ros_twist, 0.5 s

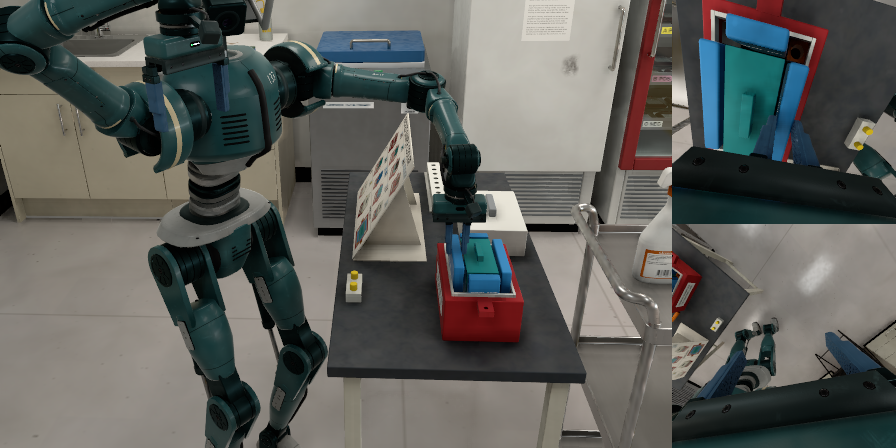R 345 -335 571, 0 0 -100, 0 -100 0, 110. L 530 191 159, 0 0 -100, -82 -57 -1, 22. Base. Camera 1134 -951 880, -57 68 -46, 78 63 -2

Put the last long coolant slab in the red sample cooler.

right_twist: {linear: {x: 0.000, y: 0.000, z: 0.000}, angular: {x: 0.00, y: 0.00, z: 0.00}}
right_gripper: {position: 0.110}
left_twist: {linear: {x: 0.001, y: -0.001, z: -0.006}, angular: {x: 0.00, y: 0.00, z: 0.00}}
left_gripper: {position: 0.033}
cmd_vel: {linear: {x: 0.000, y: 0.000}, angular: {z: 0.000}}
